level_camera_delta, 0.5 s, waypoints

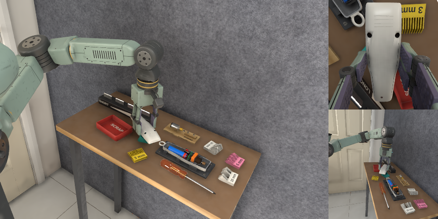R -14 528 710, 1 100 0, -87 1 -50, 45. Camera 1406, 5 55 84, 100 -9 0

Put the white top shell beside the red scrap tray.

R319502594500570501495
